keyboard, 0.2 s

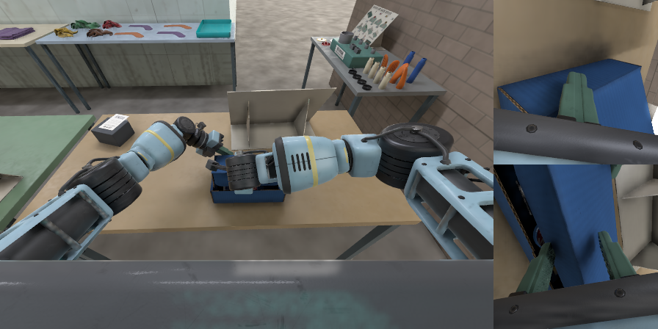R -8 481 384, 0 79 61, 0 -61 79, 53. L -69 543 531, 72 68 12, 69 -71 -14, 0. Base. Head 0 49. Camera 1435, 0 75 66, 100 0 0

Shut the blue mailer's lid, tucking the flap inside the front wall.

R> f11 s5 i3 x1
